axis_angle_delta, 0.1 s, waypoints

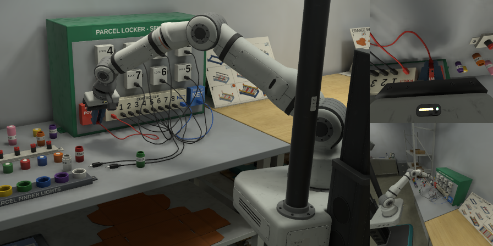R 644 511 83, 45 12 -88, -26 96 0, 11. Base. Camera -940 721 618, 90 -30 -33, -31 -95 2

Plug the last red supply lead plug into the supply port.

position: 0.2 0.1 0.0; rotation: 0.35 -0.12 0.93 0.5; gripper: 0.0
base: 0.1 0.0 0.0
